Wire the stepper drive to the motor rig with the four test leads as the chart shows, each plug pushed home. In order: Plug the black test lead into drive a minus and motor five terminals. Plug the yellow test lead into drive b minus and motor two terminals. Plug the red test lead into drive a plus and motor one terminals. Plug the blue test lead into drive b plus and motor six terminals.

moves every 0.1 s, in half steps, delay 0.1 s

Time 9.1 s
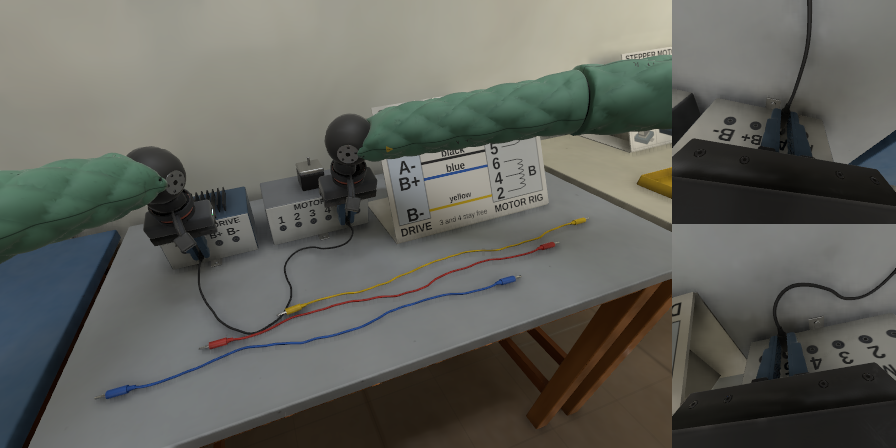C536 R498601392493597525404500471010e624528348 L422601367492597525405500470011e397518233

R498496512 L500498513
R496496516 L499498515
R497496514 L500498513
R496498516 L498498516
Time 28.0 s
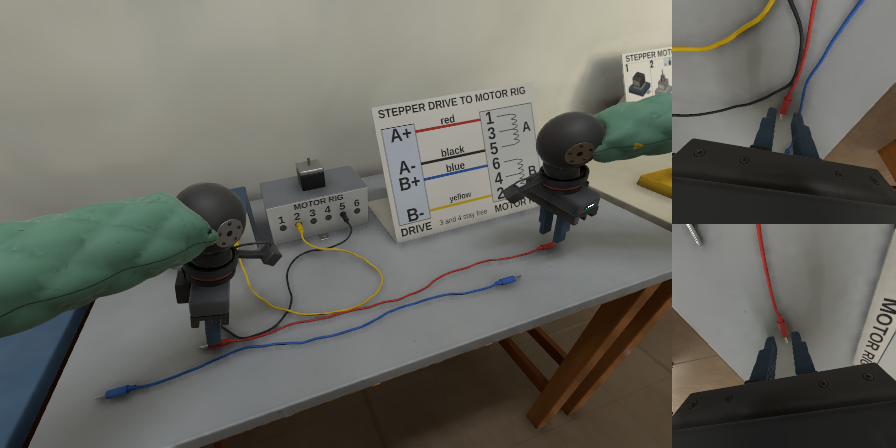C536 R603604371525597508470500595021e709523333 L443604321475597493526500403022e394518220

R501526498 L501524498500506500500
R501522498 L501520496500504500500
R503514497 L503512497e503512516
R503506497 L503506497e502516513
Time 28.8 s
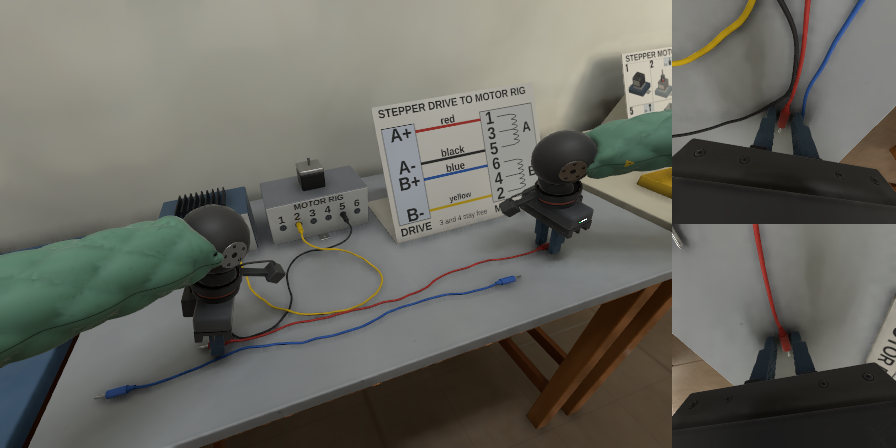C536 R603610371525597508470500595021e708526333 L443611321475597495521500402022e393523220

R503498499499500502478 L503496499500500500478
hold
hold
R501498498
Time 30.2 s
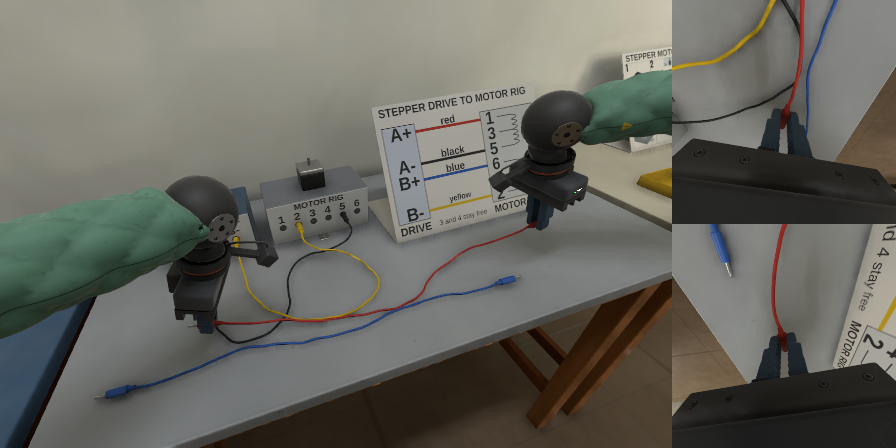C536 R586593370523597512454500589010e692517340 L440599324474597499502500400011e392521217

R383490489499470502500e391502535 L480480525500534500500
R383492487499472502500e387504531 L480482525502534501500
R381492489501472503500 L480484525502534501500
R379496488502476501500 L478490526502534501500e503492510
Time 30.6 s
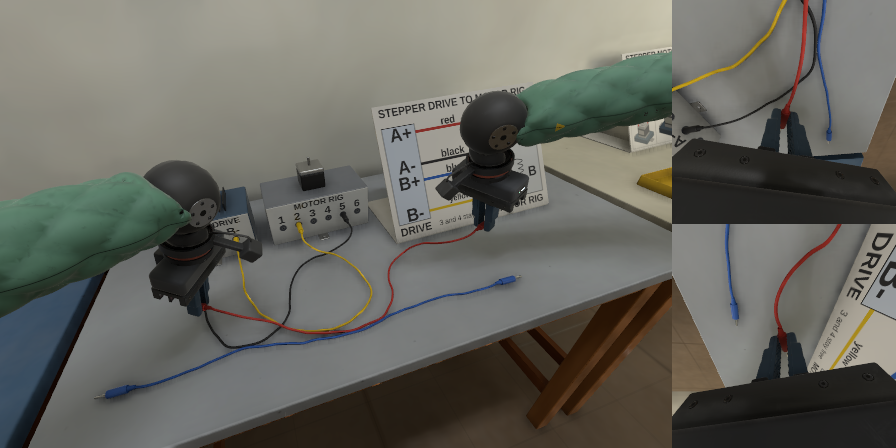C536 R562592368520597515438501578010e675516345 L436596330475597505479500402011e392521216

R378498490502478501500 L477494528500534500500
R376498491501478503500 L476494530500534500500
R379496492501478503500 L477494528500534500500
R378496490501476503500 L477494528501534503500
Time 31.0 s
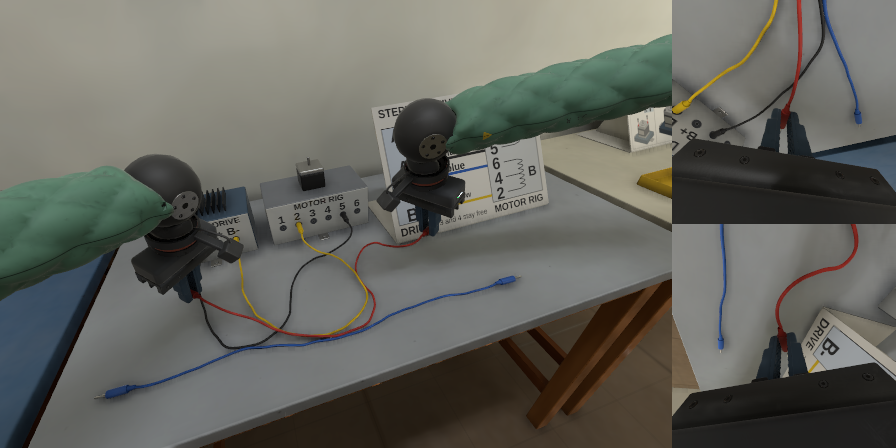C536 R535591366517597519425500566010e651517348 L430595336477597511455500411011e392520215

R377494492501472503500 L477494528502534501500
R377494493502466501500e378510490 L477494528500536500500
R383494494502460501500e390510486 L477496528500534500500
R389494496501454503500e397518484 L480498531502534501500
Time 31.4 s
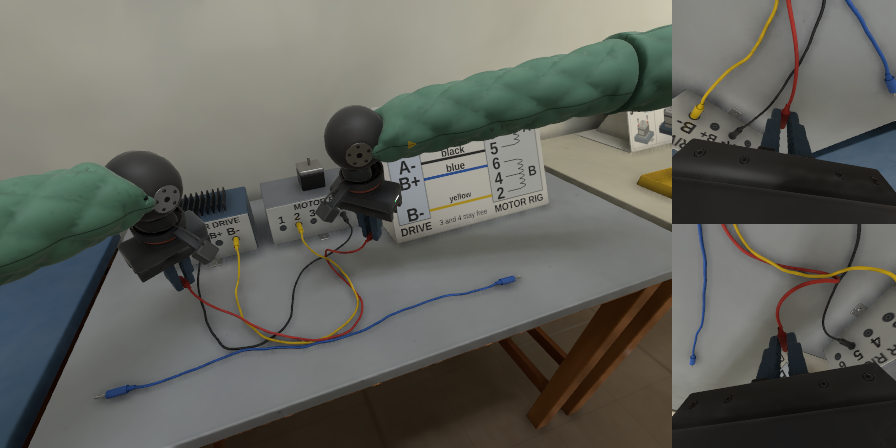C536 R508591365512597522413500549010e626518347 L425595342481597517433500426011e392521215

R399496497501450503500e413520483 L480500531502534501500
R406496500501448503500 L482500532500534500500
R418496502501450503500 L483502528500534500500
R423502506501448503500 L485504529500532500500
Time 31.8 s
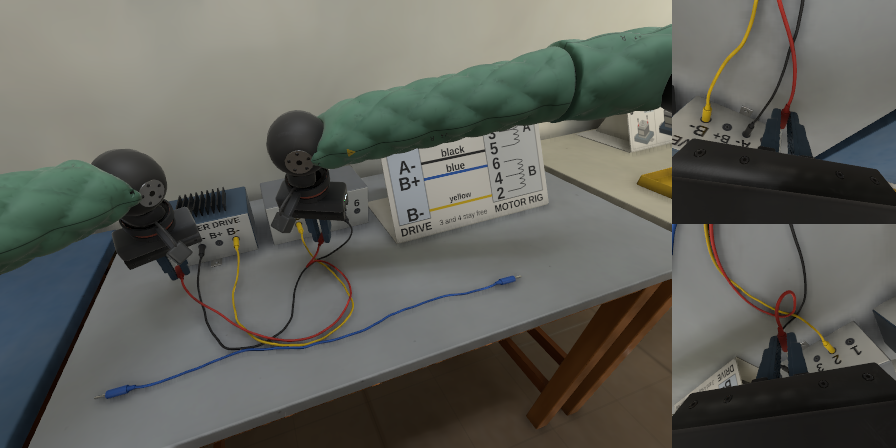C536 R484591364503597525401499514010e609520344 L420595350486597521416500445011e393521217

R432508516501450503500 L486506527502528501500
R447522536500460500500 L489510530502524501500
R464534551500470500500 L489512530500518500500
R481536553500480500500 L492512527500512500500e510500542
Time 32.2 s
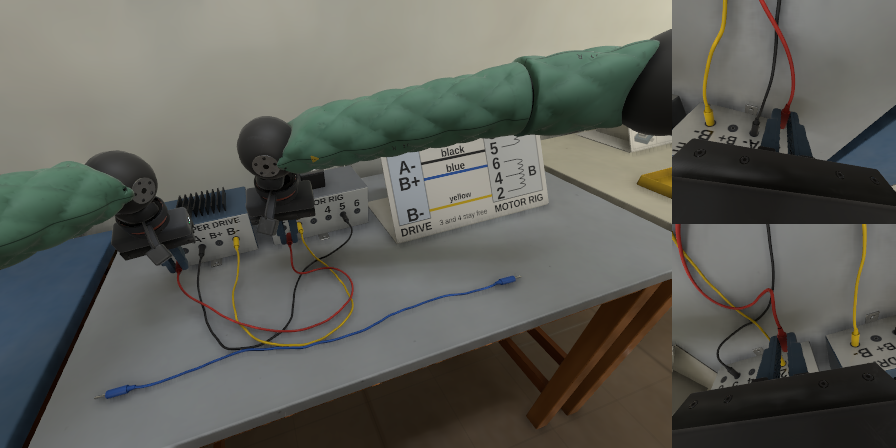C536 R467595369494597524403499476010e596526340 L416598357492597524406500467011e394522223

R494528545502492501500 L495510519e510498538
R502512524 L498500510
hold
hold
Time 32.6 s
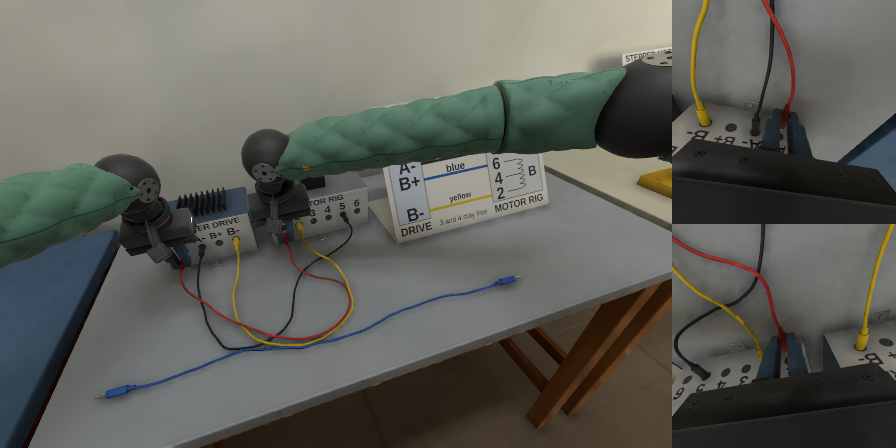C536 R465601377492597524405500470010e594529340 L414601361493597524405500470011e394521225

hold
R503498499 L503498499
hold
R501498503 L502498501499500502500
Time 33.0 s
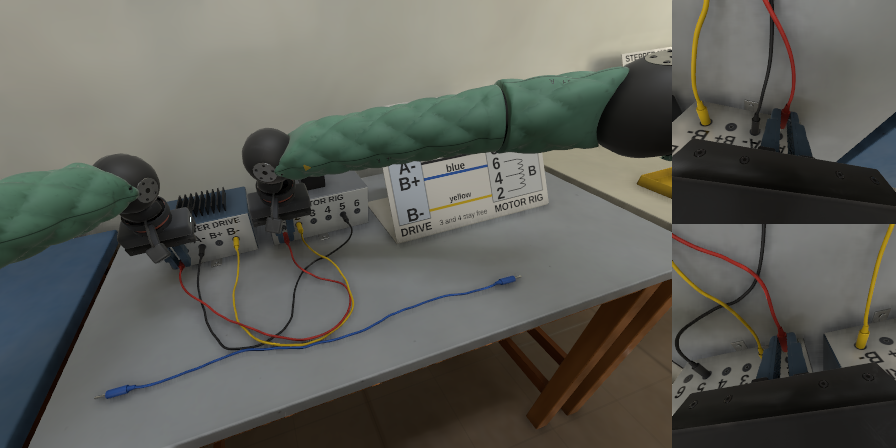C536 R465600377492597524405500470010e594529340 L414601361493597525405500470011e394521225

R500498506501500498500 L499496504
R499498508 L498496506
R499498508 L499496508
R500498511 L498496510
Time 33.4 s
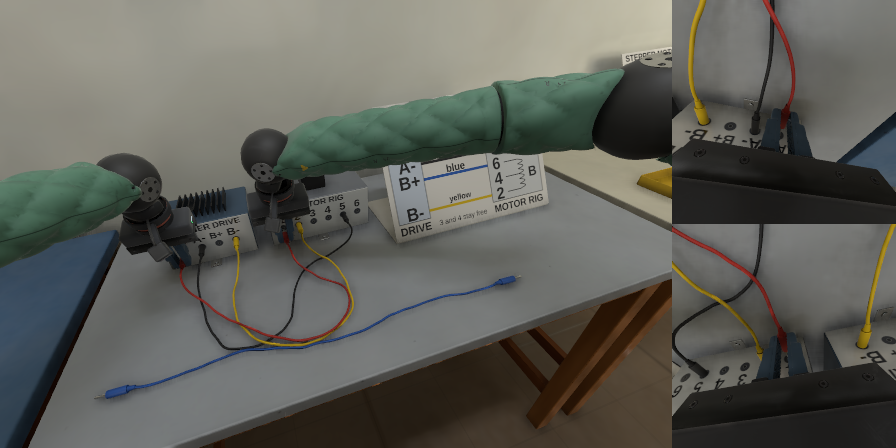C536 R464601379493597524405500470010e592530339 L414601362492597524405500470011e395521226

R500496511 L498494510
L500496506
R501498503
hold
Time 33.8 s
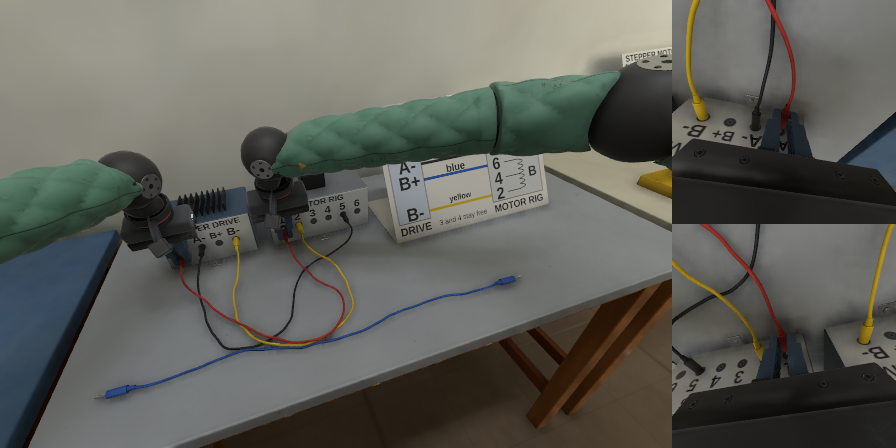C536 R464601380493597524405500470010e591530339 L413601364492597524405500470011e395521228

hold
R500498506 L500496506
R500498513 L498496512
R498498516 L496496516
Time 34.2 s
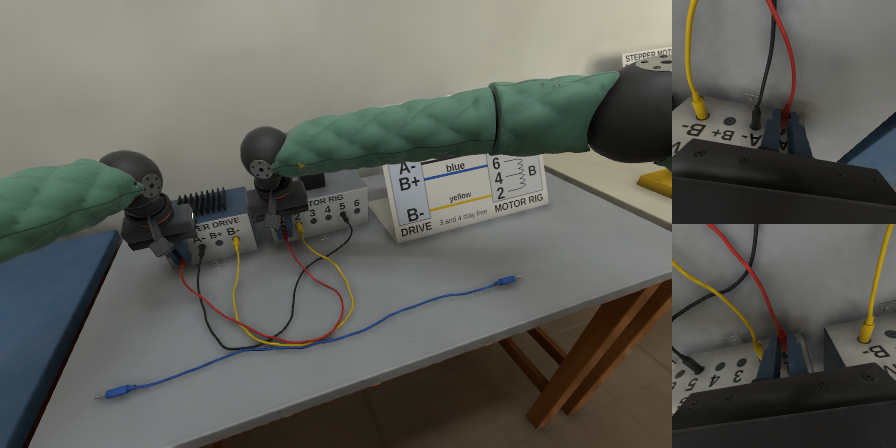C536 R464601381493597524405501470010e591530339 L413601365492597524405500470011e395521229

R499498515 L497496514
R497498514 L497496514
R496498516 L497498514
L498498512
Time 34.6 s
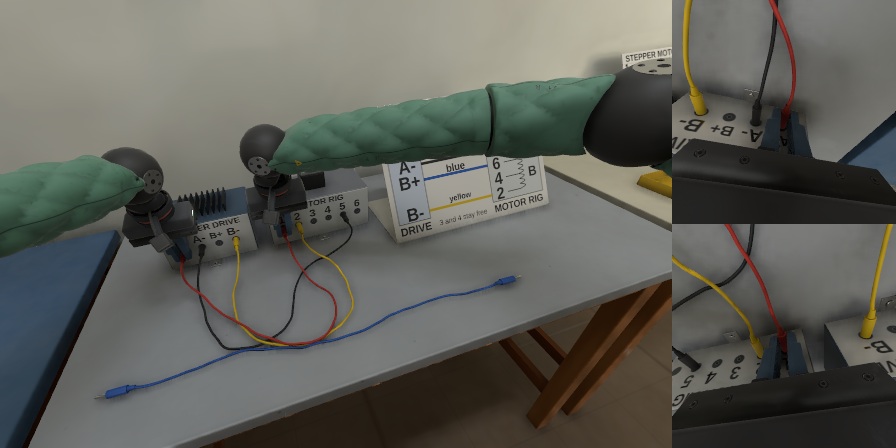C536 R463601383494597523404501470010e589531338 L412601367492597523405500470011e396521231

hold
hold
R502498501 L502496501
R503498497 L501496496
R504498495
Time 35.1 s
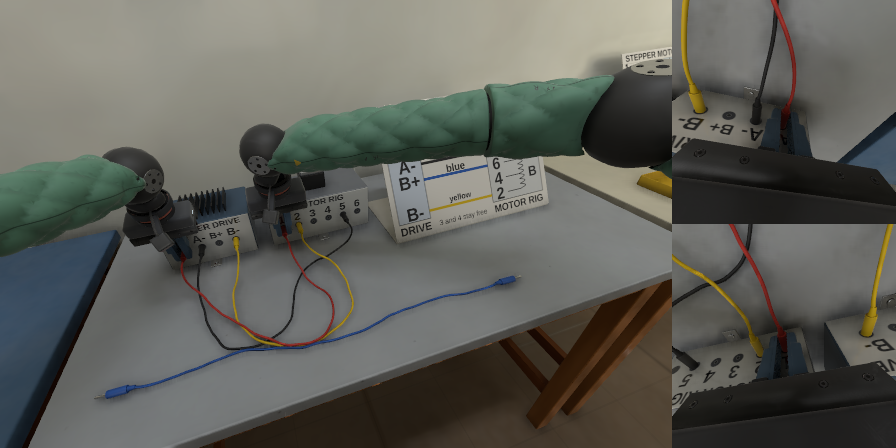C536 R463601384493597523404501470010e589531338 L412601367492597523405500470011e396521232

L503496497
L503496497
hold
R505498498500500500511 L503496497500500500511
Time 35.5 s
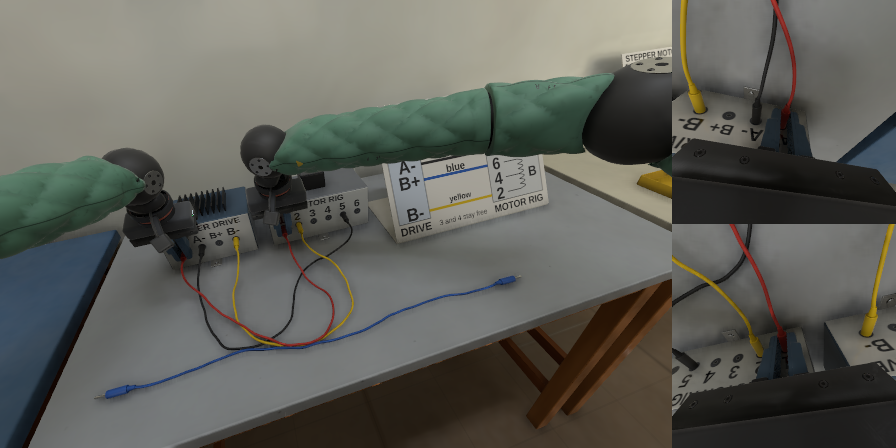C536 R463601384493597524405500470010e590531338 L412601367492597524405500470011e396521231

hold
hold
hold
R504490495 L502492494
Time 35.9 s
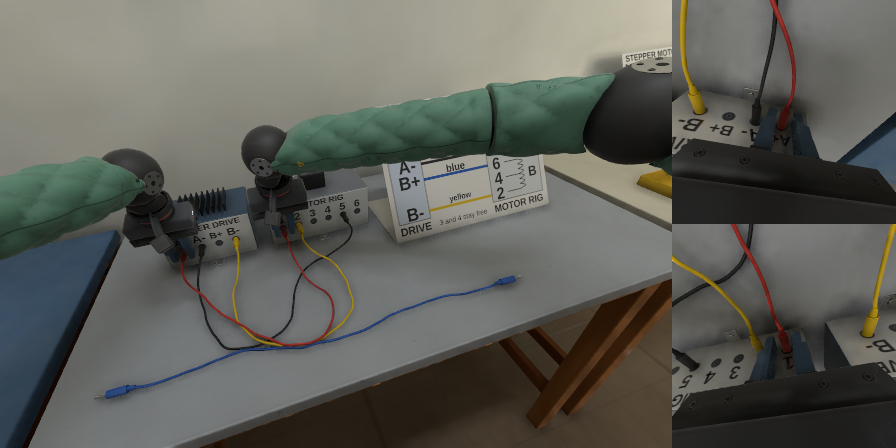C536 R463601384493597524405500470021e590531338 L412601367492597524405500470022e396521231

R511468487 L502476484500496500500
R525446479500506500500 L503458469500490500500e498490489
R549444471500522500500 L505458457500476500500
R572458465500540500500 L502468448500462500500
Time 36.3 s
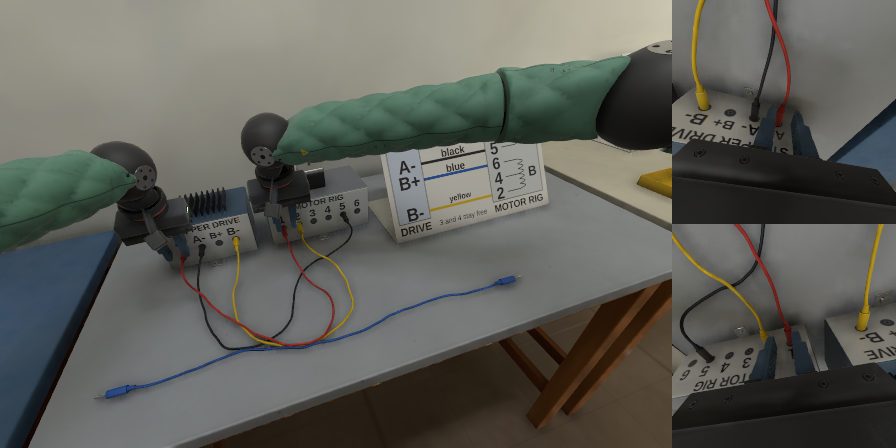C536 R467594381494597525403501474021e593527340 L412596363491597524407500464022e395520227

R589476466500548500500 L500482442500458500500
R597488467500548500500 L500490441500456500500
R608494467500550500500 L500494436500454500500
R612496468498550499500 L500492436499456502500e494504470
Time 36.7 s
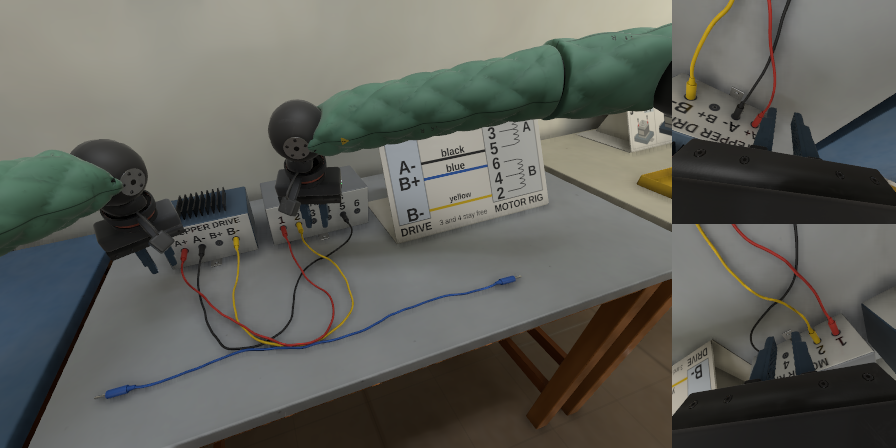C536 R486589373502596526400500509021e609520344 L412593350483597520423500436022e393520218

R618498468498550499500 L499494432499456502500e495504473
R622500468498550499500 L500496430500456500500e495508468
R622502468498550499500 L499496432500456500500
R622504470498548499500 L500496430498454499500
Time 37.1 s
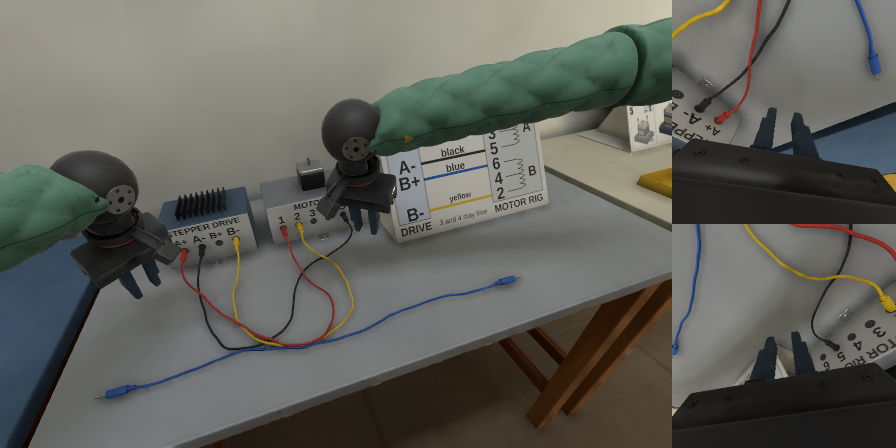C536 R512589366511597523411499545021e629517348 L411592335477596514449500414022e391522207

R620504469499546497500 L501498432498456499500
R622504468499548497500 L501500432500456500500
R621502465500548500500 L499500432500454500500
R619504465500548500500e586504493 L501502434500456500500
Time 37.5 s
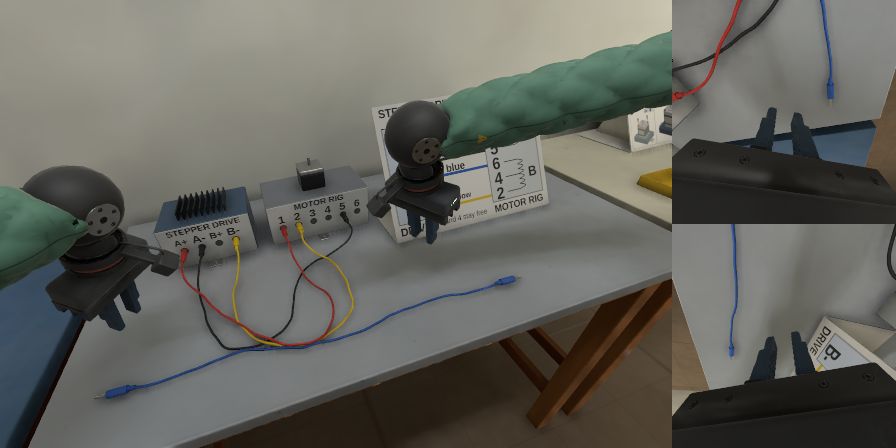C536 R541591359519597517435499576021e656516348 L411592319474596504486500401022e390527195

R619510465498550499500 L501508439500456500500
R616516463498548499500 L502512443498456499500
R601526469499540497500 L503518452498462499500
R584534475499532497500 L501522462500468500500
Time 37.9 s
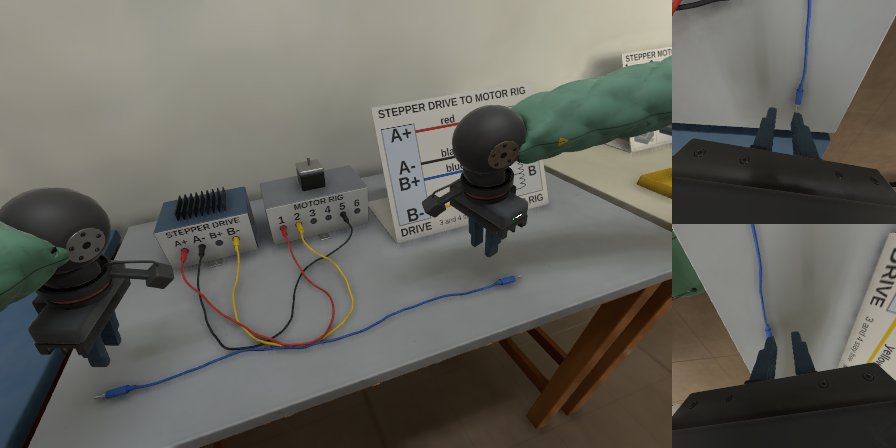C536 R562593352523597511461499592021e672517346 L411595308474597496514500401022e390530189

R553538483498520499500 L501528475500480500500
R529538489 L502532484
R513522494 L501518492499498502500
R506508496 L502504494
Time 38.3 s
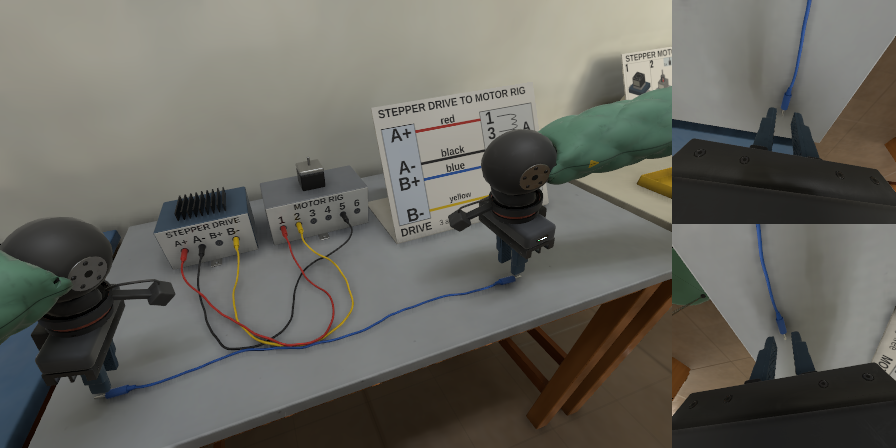C536 R572602349525597507473500596021e682522344 L411602303475597493527500404022e390532186

L503496497500500500500
hold
R503498499 L503498499
R501510498 L504510499
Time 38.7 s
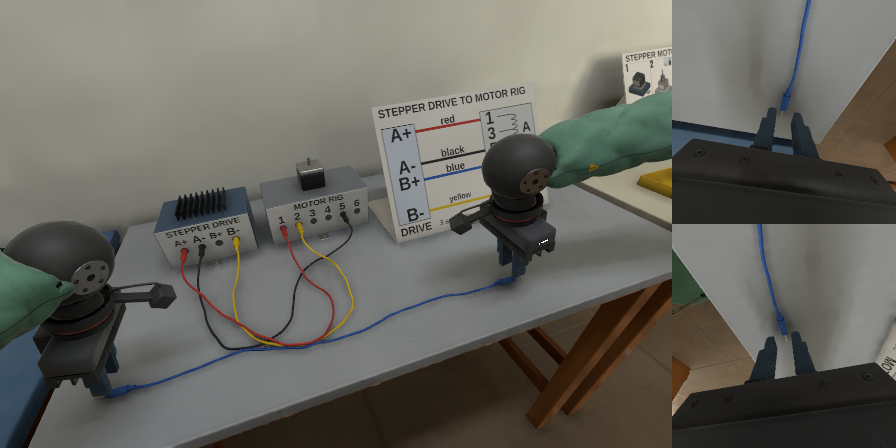C536 R573602349525597507473500596021e683523343 L411602303475596493527500404022e390532186

R501522498e485512505 L504522499501500498500
R501526498 L504526499
R501526498 L503524497
R503522497 L503518497
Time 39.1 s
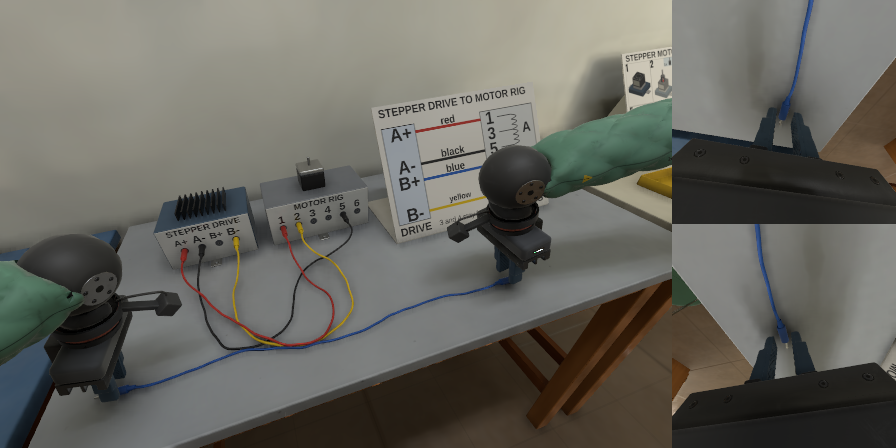C536 R572607349525597507473500596021e682524344 L411607303476597493527500404022e390532186

R503514497 L503510499
R503506499 L503504499
L503500499
R501498498
